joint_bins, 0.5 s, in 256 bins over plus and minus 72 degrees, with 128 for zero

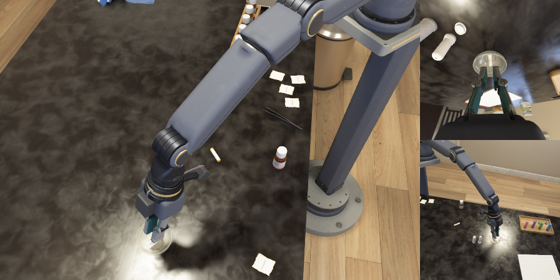R joints -7 82 1 37 -1 43 -1, 771 86 58, 30 5 -95, -14 99 0, 12. Camera 844 403 764, -33 -50 -80, -83 55 -1

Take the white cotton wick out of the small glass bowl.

128 125 128 137 128 117 127 32
